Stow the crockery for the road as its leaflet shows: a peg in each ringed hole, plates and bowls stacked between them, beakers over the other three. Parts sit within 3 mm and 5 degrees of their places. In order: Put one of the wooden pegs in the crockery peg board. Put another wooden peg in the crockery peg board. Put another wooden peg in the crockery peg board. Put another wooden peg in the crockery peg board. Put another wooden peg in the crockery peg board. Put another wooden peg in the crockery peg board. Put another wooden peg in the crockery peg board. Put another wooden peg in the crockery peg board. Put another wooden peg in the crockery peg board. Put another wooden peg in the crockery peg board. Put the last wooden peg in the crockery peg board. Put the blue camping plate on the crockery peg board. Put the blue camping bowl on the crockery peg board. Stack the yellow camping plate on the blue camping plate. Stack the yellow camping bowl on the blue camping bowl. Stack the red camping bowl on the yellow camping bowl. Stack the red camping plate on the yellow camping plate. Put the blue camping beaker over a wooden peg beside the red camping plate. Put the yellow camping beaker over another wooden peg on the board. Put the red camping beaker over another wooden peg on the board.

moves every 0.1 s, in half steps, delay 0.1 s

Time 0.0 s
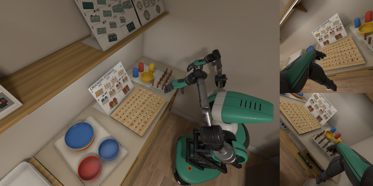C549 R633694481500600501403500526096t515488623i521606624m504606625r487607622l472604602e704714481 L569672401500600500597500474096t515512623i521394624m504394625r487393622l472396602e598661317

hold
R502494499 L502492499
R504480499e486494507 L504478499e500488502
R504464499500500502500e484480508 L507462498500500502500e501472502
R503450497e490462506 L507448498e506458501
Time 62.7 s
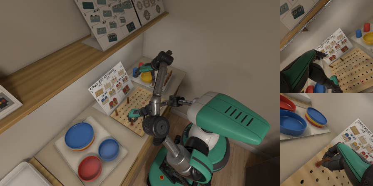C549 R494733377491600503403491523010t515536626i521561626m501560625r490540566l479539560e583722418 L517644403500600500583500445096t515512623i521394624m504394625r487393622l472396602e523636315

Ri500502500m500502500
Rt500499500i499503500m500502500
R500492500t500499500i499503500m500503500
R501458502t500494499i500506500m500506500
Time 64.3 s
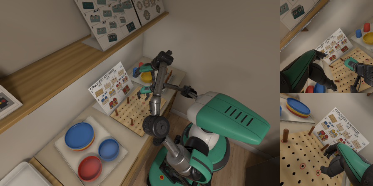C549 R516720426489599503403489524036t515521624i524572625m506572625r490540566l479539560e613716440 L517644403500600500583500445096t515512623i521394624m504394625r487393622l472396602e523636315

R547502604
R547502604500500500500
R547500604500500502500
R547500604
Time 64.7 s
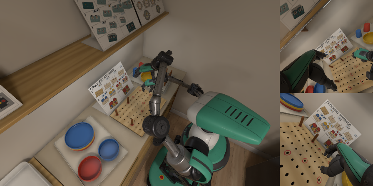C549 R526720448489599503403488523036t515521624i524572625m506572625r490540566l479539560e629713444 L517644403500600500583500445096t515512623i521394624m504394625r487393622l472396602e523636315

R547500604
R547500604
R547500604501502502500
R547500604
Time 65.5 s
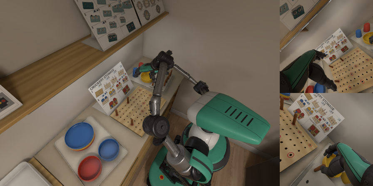C549 R545721489487599503404487524036t515521624i524572625m506572625r490540566l479539560e642707445 L517644404500600500583500445096t515512623i521394624m504394625r487393622l472396602e523636315

R506504510
hold
R500498498500500500500
R500504500t500502500i500497500m500497500
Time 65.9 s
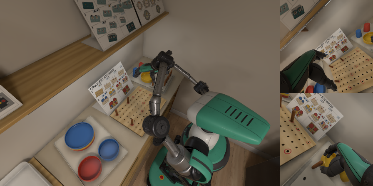C549 R546723492487599504404486523036t515521624i524572625m506572625r490540566l479539560e642707445 L517644403500600500583500445096t515512623i521394624m504394625r487393622l472396602e523636315

R500530502t500504500i500495500m500495500
R500554502t500504500i500495500m500495500
R500556502t500504500i500495500m500495500
R500540500t500504500m500497500
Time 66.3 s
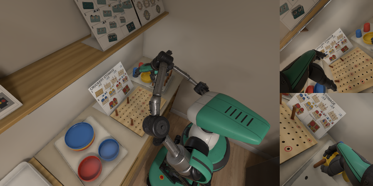C549 R546730492487599503404486523027t515525624i524567625m506567625r490540566l479539560e643709444 L517644403500600500583500445096t515512623i521394624m504394625r487393622l472396602e523636315

R500520500t500501500i500499500
Rt500508498i500496499m500496498r500500499l500500499
Rt500501500i500499500m500499500r499500500l500499500
Rt500506499i500496499m500497499r500500499l500500499
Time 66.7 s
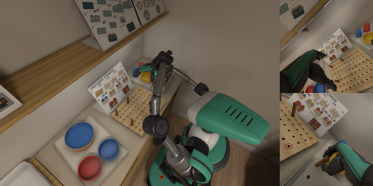C549 R546734492487599503404486523018t515530624i524564625m506563625r490540566l479539559e644711443 L517644403500600500583500445096t515512623i521394624m504394625r487393622l472396602e523636315

Rt500498501i500502500m500502501r500500501l500500501
Rt500505501i498496500m498496501
Rt500507500i498496500m498494499
Rt501509500i498496500
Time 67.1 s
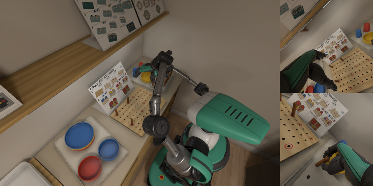C549 R546734492487599503404486523015t515532624i523562625m505562626r490540566l478539560e644711443 L517644403500600500583500445096t515512623i521394624m504394625r487393622l472396602e523636315

Rt501511499i499496500m499492497
Rt501513498m500492497
Rt501517495m500492496
Rt500518495i499493499m501492496
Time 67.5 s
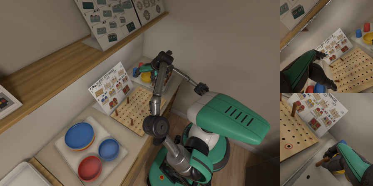C549 R546734492487599504404486523010t516536626i522562626m503558625r490540566l478539560e644710443 L517644403500600500583500445096t515512623i521394624m504394625r487393622l472396602e523636315

Rt499518494
Rt498519494i499492498
hold
hold
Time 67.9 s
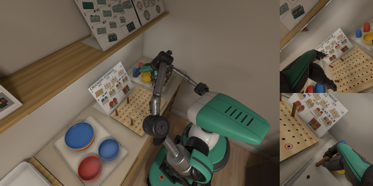C549 R546734492487599503404486523008t516537626i522563627m503558625r490540566l478539560e644710443 L517644403500600500583500445096t515512623i521394624m504394625r487393622l472396602e523636315

hold
R500502500
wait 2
R500488500
R500474500
R500458500
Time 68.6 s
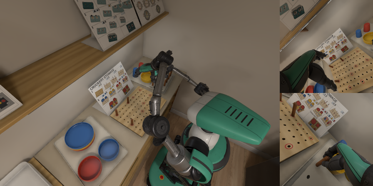C549 R546733492487599503404487523008t516538626i522564627m503559625r490540566l478539560e643710443 L517644403500600500583500445096t515512623i521394624m504394625r487393622l472396602e523636315

R497456495
R489466471
R479480441e512492501
R473490417
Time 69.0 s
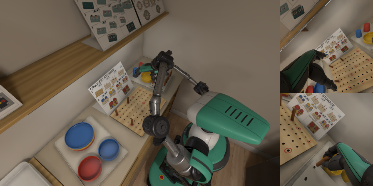C549 R545725490487599504404486523008t516538626i522564627m503559625r490540566l478539560e642708444 L517644403500600500583500445096t515512623i521394624m504394625r487393622l472396602e523636315

R467494406500500502500
R464496401
R466496401
R466494401
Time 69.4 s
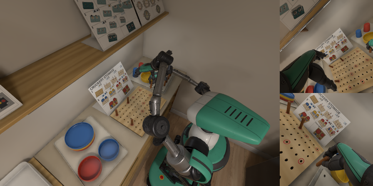C549 R538724472486599504404485524008t516538626i522564627m503559625r490540566l478539560e644708444 L517644403500600500583500445096t515512623i521394624m504394625r487393622l472396602e523636315

R464494401
R464496401
R464496401
R464494401
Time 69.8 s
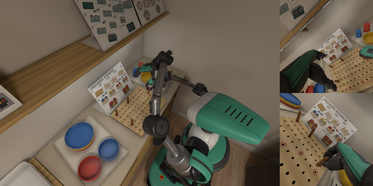C549 R531723451486599504404485524008t516538626i522564627m503559625r490540566l478539560e639712444 L517644403500600500583500445096t515512623i521394624m504394625r487393622l472396602e523636315

R464496401
R466496401500498500500
R466496401
R466496401
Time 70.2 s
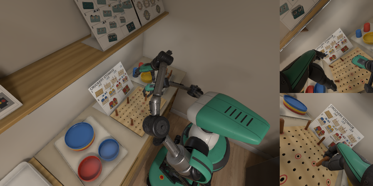C549 R524723430485599503404485524008t516538626i522564627m503559625r490540566l478539560e627717442 L517644403500600500583500445096t515512623i521394624m504394625r487393622l472396602e523636315

R467504406
R477526433
R486544464
R495534486
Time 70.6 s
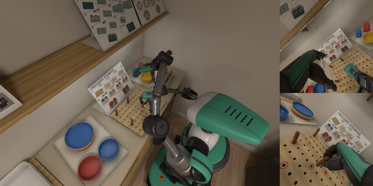C549 R517724412485599503404485523008t516538626i522564627m503559625r490540566l478539560e615721438 L517644403500600500583500445096t515512623i521394624m504394625r487393622l472396602e523636315

R499512496500500502500
hold
hold
hold
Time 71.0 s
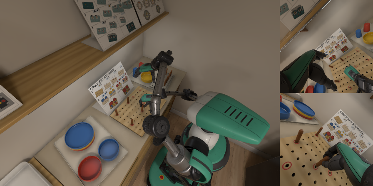C549 R517729410485599503404484523008t515538626i522564627m503559625r490540566l478539560e615723437 L517644404500600500583500445096t515512623i521394624m504394625r487393622l472396602e523636315

hold
R503498503497500497500
R505498505491500496500
R505502505
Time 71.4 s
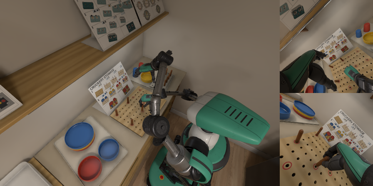C549 R517729410485599502404485523008t515538626i522564627m503559625r490540566l478539560e615723437 L517644403500600500583500445096t515512623i521394624m504394625r487393622l472396602e523636315

R501508502
R500512500
R500514500
R500516500
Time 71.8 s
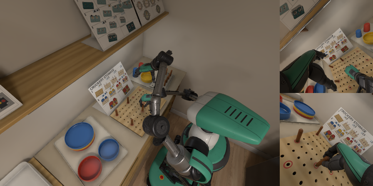C549 R517730411487599499404487524008t515538626i522564627m503559625r490540566l478539560e616723437 L517644403500600500583500445096t515512623i521394624m504394625r487393622l472396602e523636315

R500516500
hold
hold
hold
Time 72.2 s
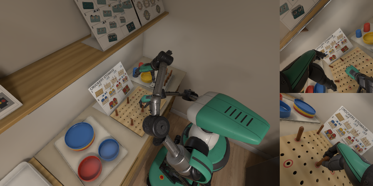C549 R517733411487599499404487524008t515538626i522564627m503559625r490540566l478539560e618724437 L517644403500600500583500445096t515512623i521394624m504394625r487393622l472396602e523636315

Rt498503499i499496499m501496498
R500498500t501500500i500499500m500499500
Rt500499500i500501500m500501500
Rt500500499i500502500m500502500
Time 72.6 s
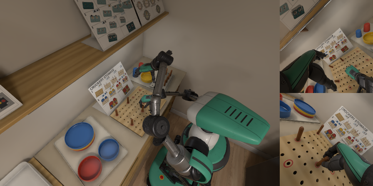C549 R517733411487599499404487524011t516536626i522564627m503559625r490540566l478539560e618724437 L517644403500600500583500445096t515512623i521394624m504394625r487393622l472396602e523636315

Rt499499500i499503500m500503500
R500492500t499498500i499503500m499503500
R502460500t499490499i500505499m500509500
R506430508500502500500t500487498i501508498m501514500
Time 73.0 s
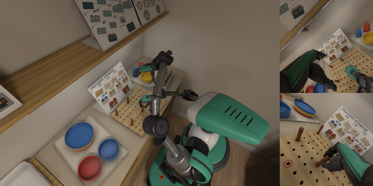C549 R517732411487599499404487524016t515534626i521568627m503562625r490540566l478539560e617724437 L517644403500600500583500445096t515512623i521394624m504394625r487393622l472396602e523636315

R523432532500510500500i502506498m503512500
R542454557500520498500i502502499m503505500
R555478579500528498500m502499500e556474522
R559494586500532498500m501497500
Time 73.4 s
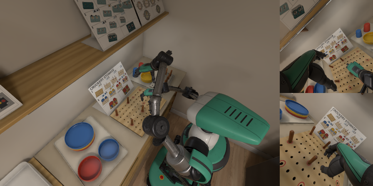C549 R523720419487599501407487533037t515522624i523573625m506575625r490540566l478539560e618719440 L517644403500600500583500445096t515512623i521394624m504394625r487393622l472396602e523636315

R561500589500534500500
R561502589500534498500
R561500589502534499500
R561500589502534499500
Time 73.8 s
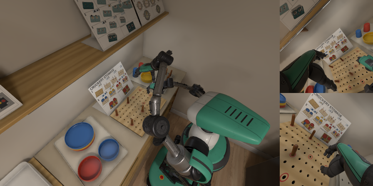C549 R536720438488599504417488555036t515522624i523573625m506572625r490540566l478539560e633715443 L517644403500600500583500445096t515512623i521394624m504394625r487393622l472396602e523636315

R561500589500534498500
R561502589500534498500
R561502589502534499500
R560502591502534499500e556452497
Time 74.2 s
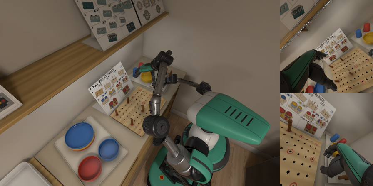C549 R549720457490599507433487573036t515522624i523573625m506572625r490540566l478539560e648708443 L517644403500600500583500445096t515512623i521394624m504394625r487393622l472396602e523636315

R563500589500534498500
R563500589500534498500
R561500589502534499500
R561502589502534499500
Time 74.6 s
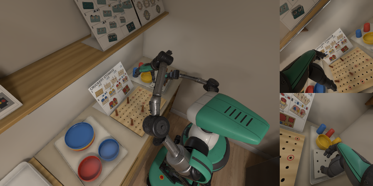C549 R562720476493599510453487587036t515522624i523573625m506572625r490540566l478539560e659697442 L517644403500600500583500445096t515512623i521394624m504394625r487393622l472396602e523636316

R563502589500534498500e527422492
R563500589500534498500e518432494
R563498589502536499500
R561502587502534499500
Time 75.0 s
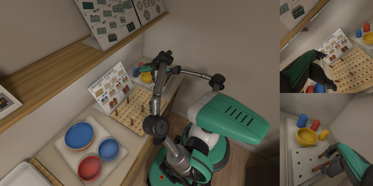C549 R574720495496599512476487596036t515522624i523573625m506572625r490540566l478539560e664683441 L517644403500600500583500445096t515512623i521394624m504394625r487393622l472396602e523636315

R559502588502534499500
R558502586502532499500
R547512569500528498500
R533518549502520499500
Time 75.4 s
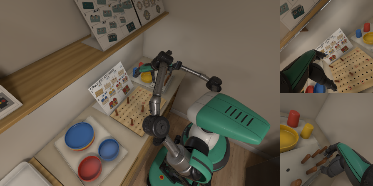C549 R587720514499599513499487599036t515522624i523573625m506572625r490540566l478539560e662691442 L517644404500600500583500445096t515512623i521394624m504394625r487393622l472396602e523636315

R517516525502510499500
hold
hold
hold
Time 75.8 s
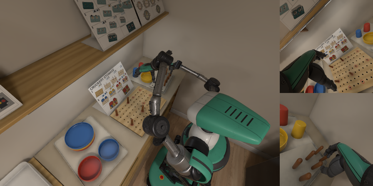C549 R590723519501599514506486599036t515522624i523573625m506572625r490540566l478539560e660695442 L517644403500600500583500445096t515512623i521394624m504394625r487393622l472396602e523636315

R500500500
R500504500t500501500i500497500m500498500
R500528498500502500500t500503500i500495500m500495500
R500554498
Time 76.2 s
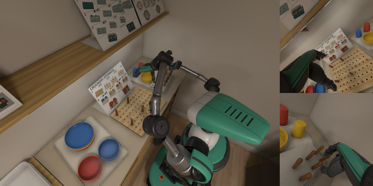C549 R590724519501599514506486599034t515522624i523571625m506571625r490540566l478539560e660695442 L517644403500600500583500445096t515512623i521394624m504394625r487393622l472396602e523636315

R500556498t500503500i500495500m500495500
R502540500t500503500
R500520500
R500506498t499503500
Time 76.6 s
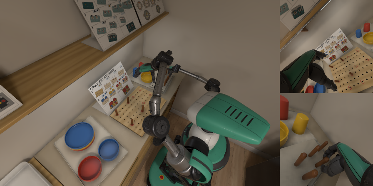C549 R591734519501599514507486599025t516525624i523565625m506565625r490540566l478539560e661696442 L517644404500600500583500445096t515512623i521394624m504394625r487393622l472396602e523636315

Rt500499500
Rt500504499i500497499m500497499r500500499l501500499
Rt500501500i500499500m500499500
Rt500503500i500499500m500499500
Rt501509498i499496499m500496499r500500498l500500498
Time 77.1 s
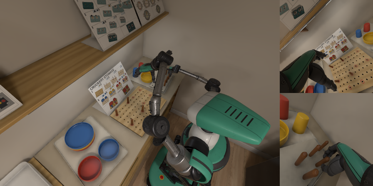C549 R590734518501599514507486599020t515528623i523563625m506563625r490540566l479539559e661696441 L517644403500600500583500445096t515512623i521394624m504394625r487393622l472396602e523636315

R502498500t500500501i500501500m500501500r500500501l500500501
Rr500500501l500500501
R500498500m500503501
hold
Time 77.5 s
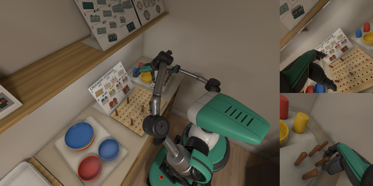C549 R591734518501599514507486599019t515530624i523564625m506563625r490540566l479539560e661696441 L517644403500600500583500445096t515512623i521394624m504394625r487393622l472396602e523636315

hold
hold
hold
Rt500510499i498496500m498494499
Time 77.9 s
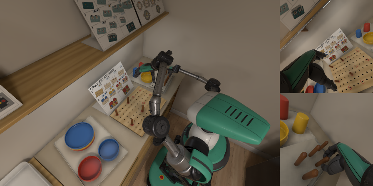C549 R591734519501599514507486599021t515529625i523565625m506565625r490540566l479539560e661696441 L517644403500600500583500445096t515512623i521394624m504394625r487393622l472396602e523636315

hold
Rt501510499m498494499
Rt501510499i499496500m499494499
Rt501512498m499494499
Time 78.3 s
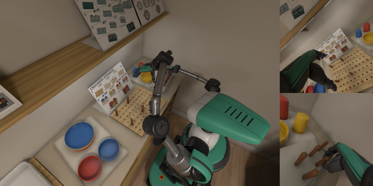C549 R591734518501599514507486599012t515535625i522563626m504559624r490540566l479539560e661696441 L517644403500600500583500445096t515512623i521394624m504394625r487393622l472396602e523636315

Rt501514496m500494498
Rt501517495m501493497
Rt501517494m501492496
Rt500517494m501492496
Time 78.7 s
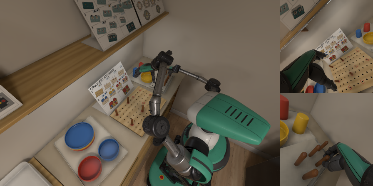C549 R590734518501599514507486599007t516539625i522566627m504555624r490540566l479539560e661696441 L517644403500600500583500445096t515512623i521394624m504394625r487393622l472396602e523636315

hold
hold
Rt499501499i499495499m500500501
Rt500499500i500499500m500501500
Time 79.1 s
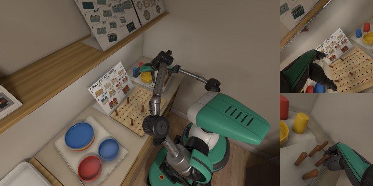C549 R590734518501599514507486599003t515542624i522569628m504550621r490540566l479539560e661696441 L517644403500600500583500445096t515512623i521394624m504394625r487393622l472396602e523636315

R496500501t500499500i500501500m500502500
R490500500t500499500i500502500m500503500
R490500500t500498500i499502500m500504501
Rt500497500i499502500m499504501
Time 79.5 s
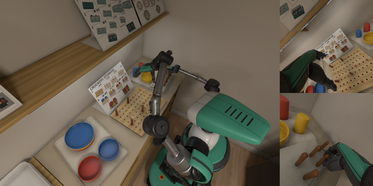C549 R590734518501599514507486599006t515540624i522571628m504551621r490540566l479539560e660698442 L517644403500600500583500445096t515512623i521394624m504394625r487393622l472396602e523636315

Rt500490500i500503499m500509502
Ri501498498m501509502
Ri502495498m502507502
Ri502493499m502504501
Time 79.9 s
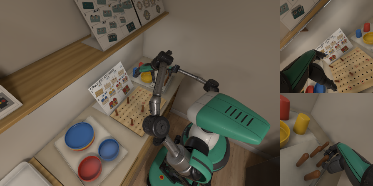C549 R589734519501599514507486599019t515532624i522573627m504560624r490540566l479539560e659699442 L517644403500600500583500445096t515512623i521394624m504394625r487393622l472396602e523636315

Rm501502501
Rt500499500i500497500
Rt500507500i497496500m498496500
Rt500509500i498496500m498494499
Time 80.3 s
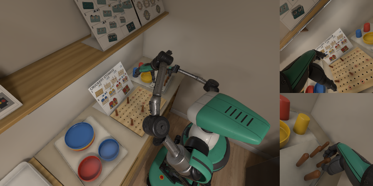C549 R589734519501599514507486599021t515529624i524566626m506564625r490540566l479539560e660699442 L517644403500600500583500445096t515512623i521394624m504394625r487393622l472396602e523636315

Rt501509500i499496500
Rt501511499i500494500m500494499
Rt501514497i499494499
Rt500517495i499493498m500493498
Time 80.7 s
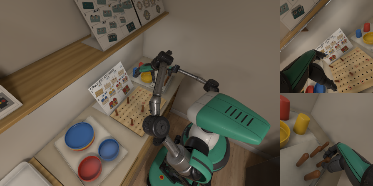C549 R589734518501599514507486599011t516535625i522561626m504562625r490540566l479539560e660699442 L517644403500600500583500445096t515512623i521394624m504394625r487393622l472396602e523636315

Rt499518495i499491497
Rt498518494
Rt498517494i499491497
hold
